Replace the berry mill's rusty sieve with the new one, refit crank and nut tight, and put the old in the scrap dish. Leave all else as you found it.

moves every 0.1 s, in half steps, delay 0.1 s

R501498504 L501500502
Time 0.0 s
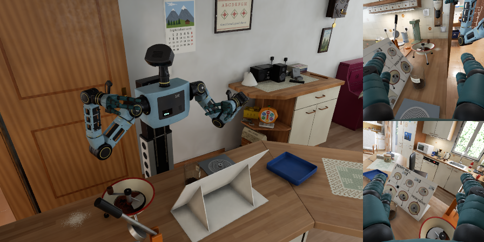C527 R439603489588507453456476414112t519434631i519566631m481566631r481434631e387675519 L541639542425507434435510575112t519566631i519434631m481434631r481566631e561691626

hold
hold
L499498504
R499500502
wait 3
L501500502
hold
R501494504 L501496502
R501486504e500488500 L501488504e500488500
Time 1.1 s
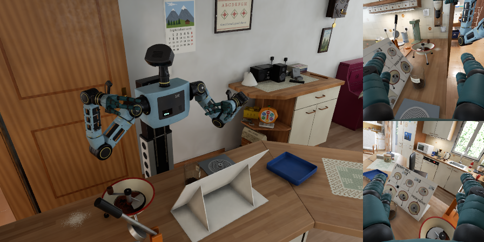C527 R439603489588507453456476414112t519434631i519566631m481566631r481434631e387675519 L541639542425507434435510575112t519566631i519434631m481434631r481566631e561691626

R499474504e500476500 L499476504e500476500
R499460504e502462501 L499460504e498460501
R499448504e500450500 L499448502e500450500
R501434504e495436497 L501434502e505440495
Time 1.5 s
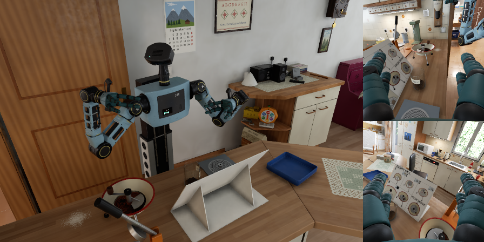C527 R439600489588507453456476414112t519434631i519566631m481566631r481434631e387672519 L541636542425507434435510575112t519566631i519434631m481434631r481566631e561688626

R501430504e495432495 L501430502e507438494
R501432502e495434497 L501434504e505438497
R499438502e499440498 L501438504e502442499
R499440504e500444500 L499442504e500444500
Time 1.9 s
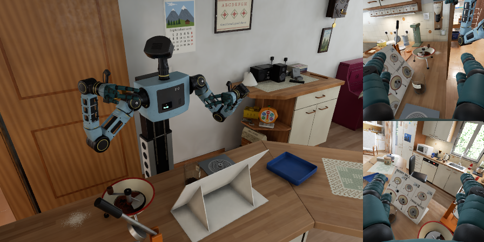C527 R439589489588507453456476414112t519434631i519566631m481566631r481434631e386661519 L541626542425507434435510575112t519566631i519434631m481434631r481566631e562679625

R499444504e502446501 L499444502e498444501
R499440504e500442500 L499440502e499442498
R501442504e501444502 L501442502e498442501
R501438504e500440500 L501438504e502440499
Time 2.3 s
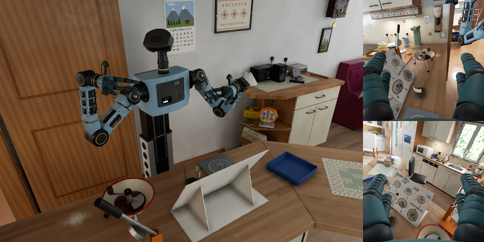C527 R439580489588507453456476414112t519434631i519566631m481566631r481434631e386652519 L541617542425507434435510575112t519566631i519434631m481434631r481566631e562669625

R501440504e500440500 L501440504e500442500
R499440504e500442500 L499440504e500442500
R499442502e501444502 L499444504e498444501
R499442502e501444502 L499444502e498444501
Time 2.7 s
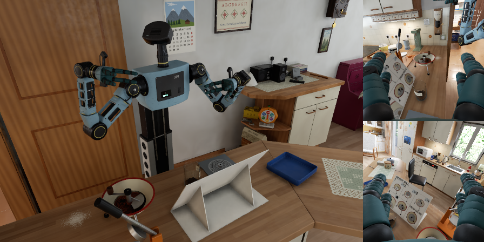C527 R439571489588507453456476414112t519434631i519566631m481566631r481434631e386643519 L541607542425507434435510575112t519566631i519434631m481434631r481566631e562660625

R501442502e500444500 L501442502e500442500
R501442504e502444499 L501442502e500442500
R501442504e502444499 L501442504e500442500
R499448504e505450503 L501448504e497446503
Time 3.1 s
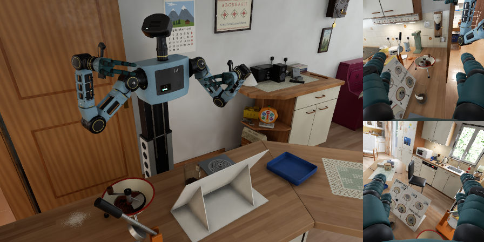C527 R439562489588507453456476414112t519434631i519566631m481566631r481434631e386633519 L541598542425507434435510575112t519566631i519434631m481434631r481566631e562651625

R499458504e506460507 L499458504e493452506
R499472504e505474505 L499472504e493466506
hold
hold
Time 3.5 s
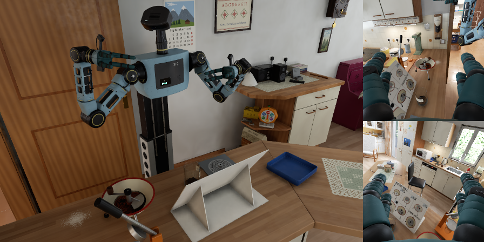C527 R439554489588507453456476414112t519434631i519566631m481566631r481434631e387627519 L541591542425507434435510575112t519566631i519434631m481434631r481566631e561643626

hold
hold
B500498499
B499491494
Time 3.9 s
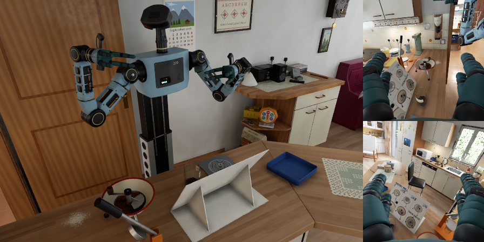C527 R439554489588507453456476414112t519434631i519566631m481566631r481434631e387626519 L541591542425507434435510575112t519566631i519434631m481434631r481566631e561642626

B498480487
B497468480
B496458474
B495450469
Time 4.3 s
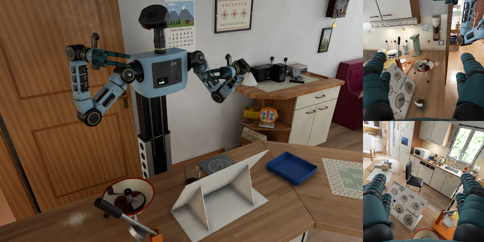C527 R431553488586507450453475415112t519434631i519566631m481566631r481434631e378626518 L534591537423506436437510577112t519566631i519434631m481434631r481566631e555642619

B494444466
B494441464
B493441463
B493444464
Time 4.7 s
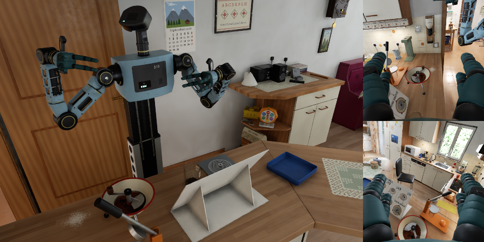C527 R398554478581507442445476420112t519434631i519566631m481566631r481434631e351626515 L506590518417507444445510583112t519566631i519434631m481434631r481566631e536642599

B494448468
B496455472
B497463477
B497474484
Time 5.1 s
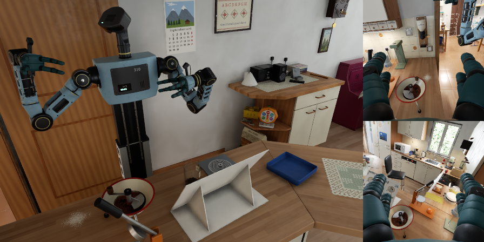C527 R366554474575507435438476425112t519434631i519566631m481566631r481434631e323626515 L477590503413507452453510588112t519566631i519434631m481434631r481566631e516642581

B498486491
hold
hold
hold
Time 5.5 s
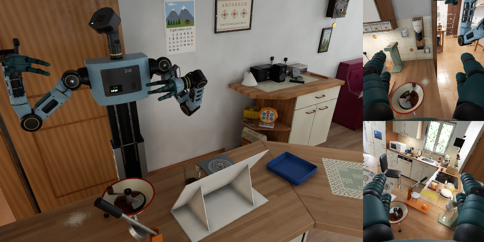C527 R356554474573507432435476428112t519434631i519566631m481566631r481434631e314626516 L468590499411507455456510589112t519566631i519434631m481434631r481566631e509642576

hold
hold
hold
hold
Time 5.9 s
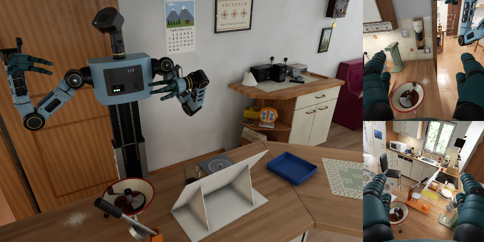C527 R358554474573507432435476428112t519434631i519566631m481566631r481434631e314626516 L469590499411507455456510589112t519566631i519434631m481434631r481566631e509642576

hold
hold
hold
hold
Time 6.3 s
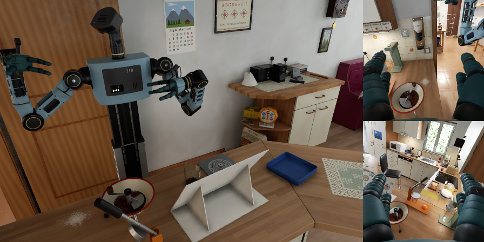C527 R357554474573507432435476428112t519434631i519566631m481566631r481434631e314626516 L469590499411507455456510589112t519566631i519434631m481434631r481566631e509642576

hold
hold
hold
R503496503
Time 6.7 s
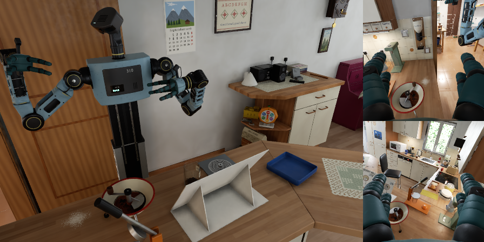C527 R357554474573507432435476428112t519434631i519566631m481566631r481434631e314626516 L469590499411507455456510589112t519566631i519434631m481434631r481566631e509642576

R508492498501500498500
R516486492502500493500
R525480483503500489500
R535474476505498486500e486484502
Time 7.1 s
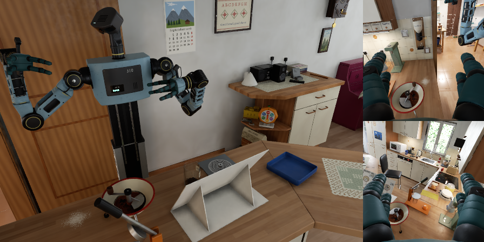C527 R358553473573507432435478427112t519434631i519566631m481566631r481434631e314625516 L469590499411507455456510589112t519566631i519434631m481434631r481566631e509642576

R545470467506498482500e482478503
R556466460506496478500e480472501
R569464455507496473500e479468499
R580466450509494471500e477462498
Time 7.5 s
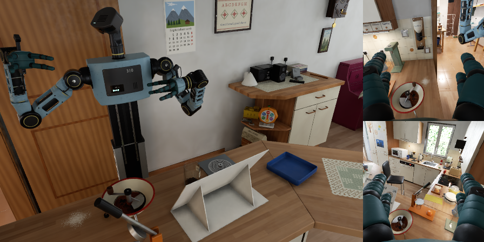C527 R364549468575503433434486426112t519434631i519566631m481566631r481434631e311621516 L469590499411507455456510589112t519566631i519434631m481434631r481566631e509642576

R591472445512492468500e477456498
R599482443514490465500e477452498
R609494442515486461500e479450497
R614510445518482458500e480450495
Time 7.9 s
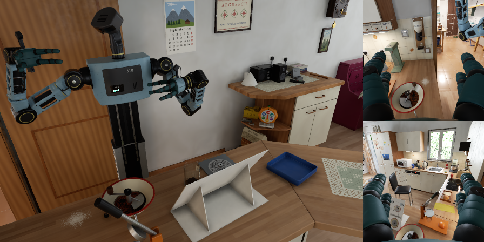C527 R378544459577495436436502423112t519434631i519566631m481566631r481434631e307614515 L469590499411507455456510589112t519566631i519434631m481434631r481566631e509642576

R612528448523478453500e484452494
R603544450528474443500e490464494
R584560451537468430500e498484494
R554576446549466411500e509518496
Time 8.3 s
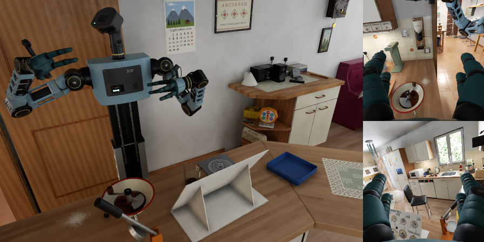C527 R396546450581483444448526418112t519434631i519566631m481566631r481434631e304606514 L469590499411507455456510589112t519566631i519434631m481434631r481566631e509642576

R517588438561464387500e522558498
R485606427574466365500e540598504
R468628419581472346500e567626503
R475662422588478338500e594642504
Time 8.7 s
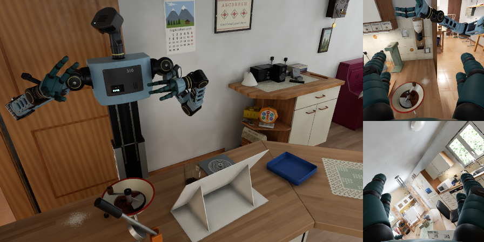C527 R402558440574456449491568427112t519434631i519566631m481566631r481434631e307612514 L469590499411507455456510589112t519566631i519434631m481434631r481566631e509642576

R502698437593484335500e621644503
R547736461604484330500e646638503
R599762482623480323500e667618497
R638756497638472327500e665588490
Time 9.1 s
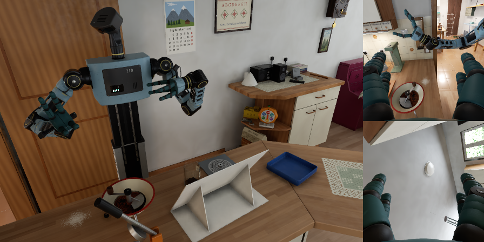C527 R398586428530439427566569470112t519434631i519566631m481566631r481434631e323634515 L468590499411507455456510589112t519566631i519434631m481434631r481566631e509642576

R661722507639466339500e644554481
R668678518635460355500e616524469
R669642530630460364500e591502459
R671616544627466369500e574484445
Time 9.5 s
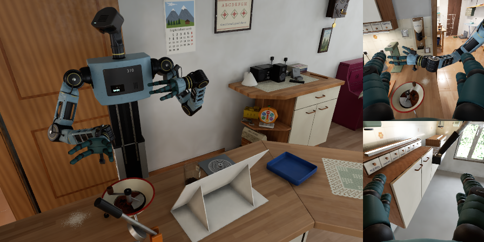C527 R420624426510491401599492510112t519434631i519566631m481566631r481434631e347645513 L469590499411507455456510589112t519566631i519434631m481434631r481566631e509642576

R666602557628482373500e565466431
R652592567632502382500e557448419
R621586567633524399500e547434411
R584578559627544419500e539422411
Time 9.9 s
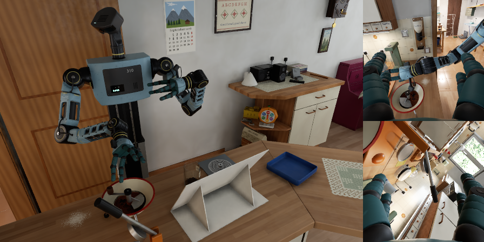C527 R447644434534542416567426491112t519434631i519566631m481566631r481434631e358642504 L469590499411507455456510589112t519566631i519434631m481434631r481566631e509642576

R543568546619562440500e529414416
R511554532608576455500e525410423
R485540523599588468500e521408430
R468526513589598478500e517408440
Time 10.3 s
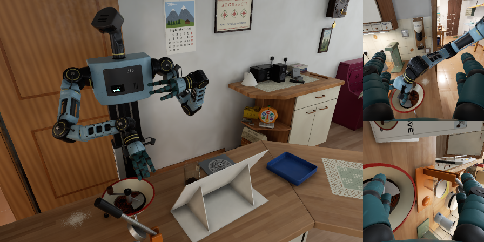C527 R458658443537575445525435428112t519434631i519566631m481566631r481434631e364630491 L469590499411507455456510589112t519566631i519434631m481434631r481566631e509642576

R456512505579602485500e515410448
R451498501570604492500e513412455
R448486497559604495500e511416462
R447476495551602499500e510420468
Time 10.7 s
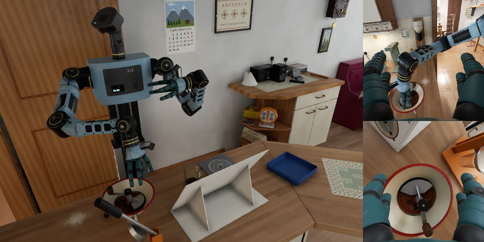C527 R452662446521592467473473407112t519434631i519566631m481566631r481434631e366616483 L469590499411507455456510589112t519566631i519434631m481434631r481566631e509642576

R448468493544598501500e508426475
R452464492538592502500e508434481
R459462492532584504500e507440486
R463462493526574504500e507446488
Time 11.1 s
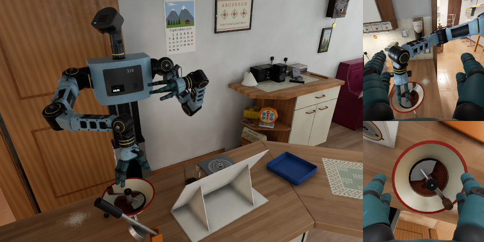C527 R444659445508599485428495431112t519434631i519566631m481566631r481434631e367605478 L469590499411507455456510589112t519566631i519434631m481434631r481566631e509642576

R470464496520564505500e506456492
R474466496516554504500e503464495
R479472497513542503500e507470494
R485480498509530502500e505480497
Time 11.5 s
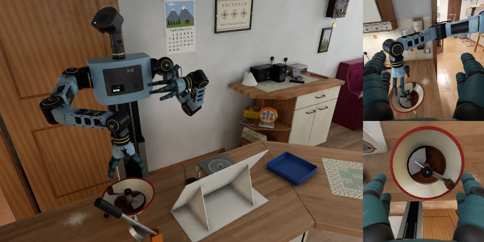C527 R439654444502600496407500463112t519434631i519566631m481566631r481434631e367597477 L469590499411507455456510589112t519566631i519434631m481434631r481566631e509642576

R489486499505518503500e506486498
R494492502502510501500e508490498
Re506494498
hold
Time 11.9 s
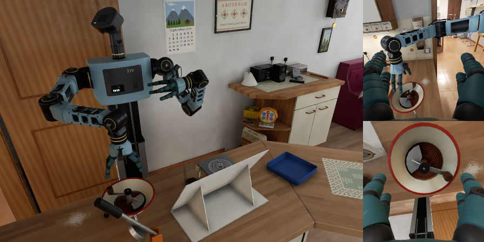C527 R437651444500600500403500476112t519434631i519566631m481566631r481434631e367594476 L469590499411507455456510589112t519566631i519434631m481434631r481566631e509642576

hold
hold
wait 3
R497498505
hold
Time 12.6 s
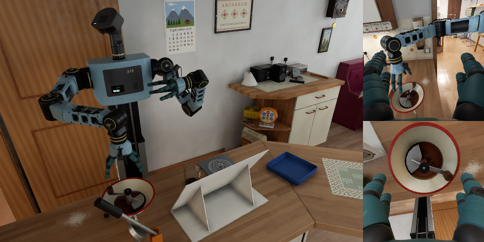C527 R437651444500600500403500477112t519434631i519566631m481566631r481434631e367594476 L469590499411507455456510589112t519566631i519434631m481434631r481566631e510643576

hold
hold
Rt500501500i500499500m500499500r500501500 L497500503t500499500i500501500m500501500r500499500
R499502502t500512500i500488500m500488500r500512500 L495510503t500488500i500512500m500512500r500488500
R499506502 L489520505
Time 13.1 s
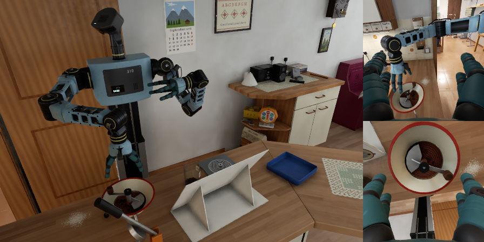C527 R437651444500600500403500477112t519435631i519565631m481565631r481435631e367594476 L469590499411507455456510589112t519565631i519434631m481434631r481566631e510643576

R497510503t500511500i500489500m500489500r500511500 L485534504501500498500t500489500i500511500m500511500r500489500
R497514503t500511499i500490499m500490499r500510499 L481544505504500493500t500489500i500511500m500511500r500489500
R497516503500502500500t500511500i500489500m500489500r500511500 L476556504508502490500t500489498i500511500m500511500r500489500
R499518502t500511500i500489500m500489500r500511500 L473564507509502485500t500489494i500511496m500511496r500489496
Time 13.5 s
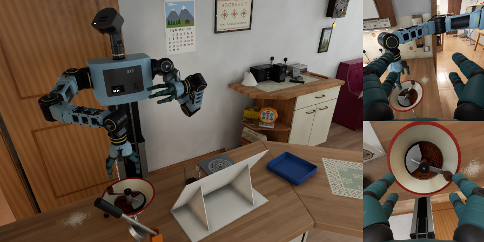C527 R437653444500600500403500477085t519450631i519551631m481551631r481449631e367594476 L467596500411509455456510589085t519550631i519449631m481449631r481551631e508644578

R499520502t500512500i500488500m500488500r500512500 L469570508512502482500t500487486i500511490m500511490r500489490
R499520502500502500500t500512500i500489500m500489500r500511500 L467574509511502480500t500484483i500514484m500514484r500486484
R499520502t500512500i500489500m500489500r500511500 L465578507513502478500t500487486i500515484m500515484r500485484
R499520502500504500500t500512500i500488500m500488500r500512500 L465580507513502478500t500490490i500512487m500512487r500488487
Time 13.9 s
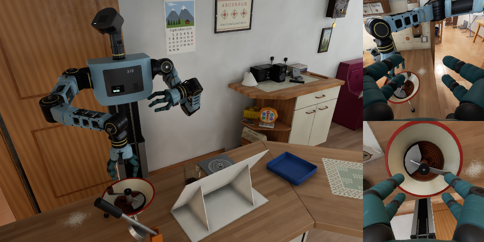C527 R437656444500600500402500478058t519465631i519538631m481539631r481462631e367596476 L462607500412519457458509590052t519532617i519464621m481464621r481536621e507645583

R499518502t500505500i500488500m500488500r500512500 L465580507513502478500t500497497i500509491m500509491r500491491
R499518502t500505500i500495500m500495500r500505500 L465578507513502480500t500498497i500503496m500503496r500497496e494500516
R499514502i500495500m500495500r500505500 L465578507513502480500t500498498i500502497m500502497r500498497e493500514
R498514501t500506499i500493498m500493498r500507498 L465578509513502478500t500498499i500502499m500502499r500498499e495500512
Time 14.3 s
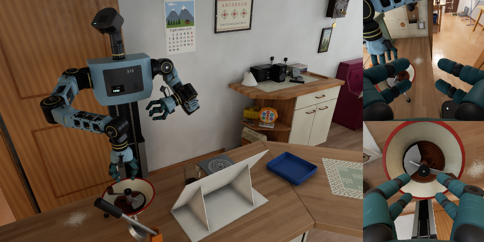C527 R437659444500600500402500479039t519473631i519528631m481528631r481472631e367597477 L457621501414532460460507591036t519526610i519474611m481474611r481526611e507646586

R496512501t500501500i500498500m500498500r500502500 L465580509513500478500t500494498i500509496m500509496r500491496e496502509
R499512502500502500500i500499500m500499500r500501500 L467580509513500478500t500498499i500503499m500503499r500497499e497502505
R499510502 L467580507513500478500t500501500i500499500m500499500r500501500e497502503
R499510502 L467580507513500478500i500497501m500497501r500503501e496502499
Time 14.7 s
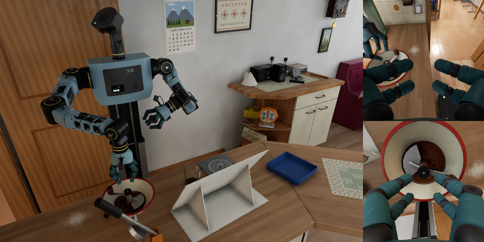C527 R436661444500600500402500480033t519475631i519525631m481525631r481475631e368598477 L451634502419545463461505592027t519522608i519479608m481479608r481521608e506646589

R499510502 L467580507513500478500e495502495
R499512502 L465578507513502478500i500499500m500499500r500501500e492504494
R499512502 L465576507513502478500e489504490
R499512502 L467574507513502480500e487506491
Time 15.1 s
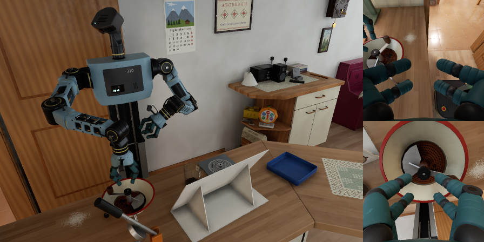C527 R437663444500600501402500480034t519475631i519525631m481525631r481475631e368599477 L446647503424556467462502592032t519524609i519476609m481476609r481524609e505647589

R499510502 L471568508512500482500
R499508502 L473562507509500485500
R499506502 L477552506505500488500
R499506502 L481544505
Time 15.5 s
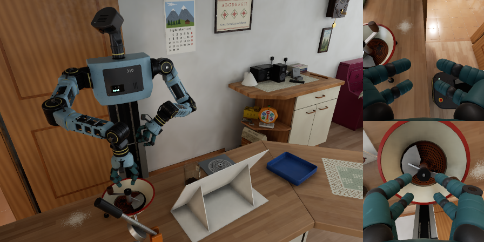C527 R437665444500600501402500480034t519475631i519525631m481525631r481475631e368600477 L442658503430565471462500593033t519524609i519476609m481476609r481524609e503647588

L485534506
L489524505
L493514504
hold
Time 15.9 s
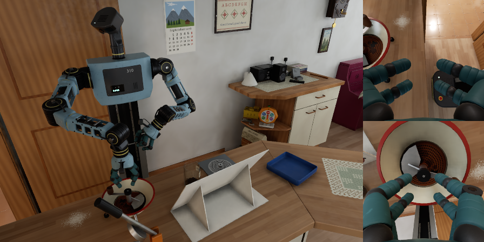C527 R436666444500600501402500480034t519475631i519525631m481525631r481475631e368600477 L439664504431567472462500593033t519524609i519476609m481476609r481524609e502648589

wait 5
L499498504
hold
hold
hold
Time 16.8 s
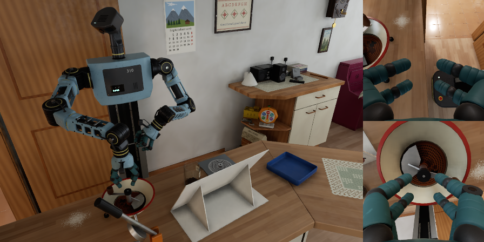C527 R436666444500600501402500480034t519475631i519525631m481525631r481475631e368600477 L439664504431567472462500593033t519524609i519476609m481476609r481524609e502648589

R498520501498512499500t500505500i500495500m500495500r500505500
R498540501498524499500
R498558501500528500500t500505500i500495500m500495500r500505500
R498560501500524500500t500503499i500496499m500496499r500504499
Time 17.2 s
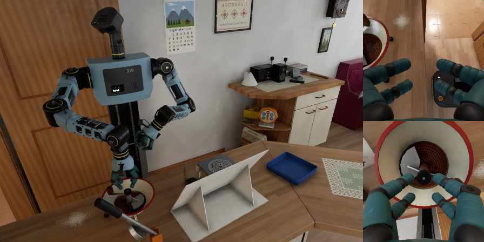C527 R436669444500600500401500487026t519479631i519522631m481522631r481478631e368601478 L439664504431567472462500593033t519524609i519476609m481476609r481524609e502648589

R499554502t500508498i500489497m500489497r500511497
R499540502498508501500t500502499i500497499m500498499r500503499
R499526502t500506498i500491497m500491497r500509497
Rt500500501i500501501m500500501r500499501
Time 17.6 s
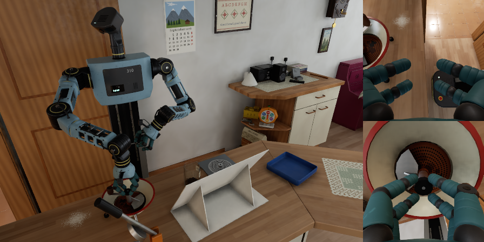C527 R436678444500600500400500496015t519484630i519515630m481515630r481485630e370605479 L439664504431567472462500593033t519524609i519476609m481476609r481524609e502648589

Rt500503500i500495499m500495499r500505499
Rt500505498i500491497m500491497r500509497
R499498502t500510496i500484493m500484493r500516493
Rt500510496i500484493m500484493r500517493
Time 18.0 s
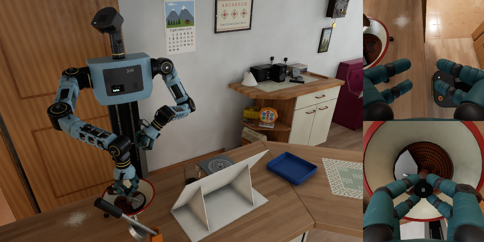C527 R436679444500600500400500496007t519488629i519511629m481512629r481488629e371606479 L439664504431567472462500593033t519524609i519476609m481476609r481524609e502648589

Rt500504499i500492497m500491497r500510496
Rt500503499
R499496502499498498500
R499498502m500491496
R499498502500496500500
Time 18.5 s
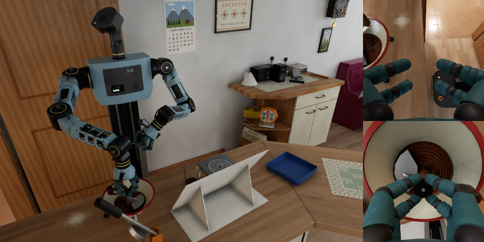C527 R436679444500600500400500496005t519489629i519510629m481511629r481489629e370606479 L439664504431567472462500593033t519524609i519476609m481476609r481524609e502648589

R501498502500488500500
R501498502500450500500
R501498502500406500500i500491496m500491496r500511495
R499498502500372500500t500505498i500488494m500489495r500514493e505490497
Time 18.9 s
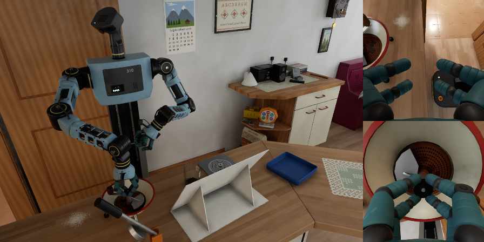C527 R436679444500600500402500482004t519490629i519511629m481510629r481488629e370606479 L439664504431567472462500593033t519524609i519476609m481476609r481524609e502648589

R499498502500356500500i500485493m500489495r500517492
R501496502500350500500t499508497i500483492m500487493r500517492
R501494502500348500500m500490495
R501494502500348500500
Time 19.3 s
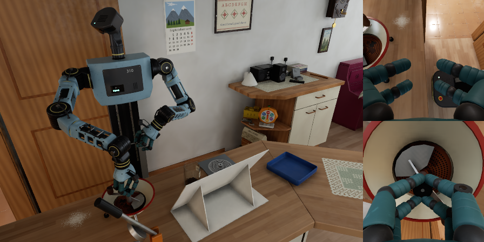C527 R436679444500600500442500419000t520495627i519508628m481503626r481492628e370605479 L439664504431567472462500593033t519524609i519476609m481476609r481524609e502648589

R501494502500348500500t498506498m500489495r500516493e506490498
R501496504500348500500
R501496504500348500500
R499496504500348500500t499508497i500483492m500487493r500517492
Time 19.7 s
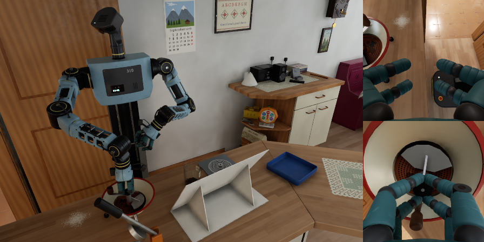C527 R436679444500600500521500402000t520494628i519508628m481504628r481493629e371604479 L439664504431567472462500593033t519524609i519476609m481476609r481524609e502648589

R499496504500348500500e504492499
R499496502500348500500
R499496502500348500500
R499496502500348500500t498506498i500484493m500489495r500515493
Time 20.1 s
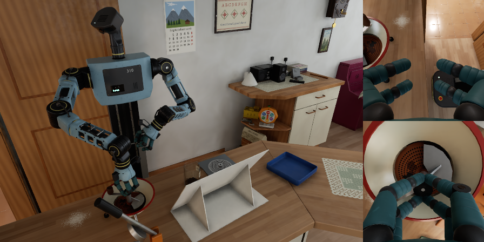C527 R436679444500600500587500450000t520495628i519508629m481504628r481493629e371603478 L439664504431567472462500593033t519524609i519476609m481476609r481524609e502648589

R499496502498348501500t498505498i500486494m500491496r500513494e506494498
R499498502498348501500t498504499i500487495m500492497r500512495
R499498502498348501500t498503499i500489496m500493497r500510496
R499498502500350500500t498502499i500491496m500496498r500507497
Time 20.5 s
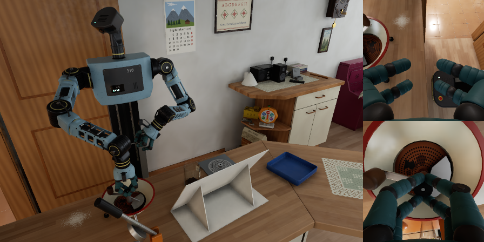C527 R436679444500600500595500531000t520495629i519508630m481505629r481493630e371603478 L439664504431567472462500593033t519524609i519476609m481476609r481524609e502648589

R499498502500350500500t499501500i500494498m500497499r500505498e506494498
R498498501500350500500t499500501i500496499m500499500r500503499
R498498501498348501500t499499500i500497499m500500501r500502499
R498500501498348501500t498499501i500497499m500501501r500501500
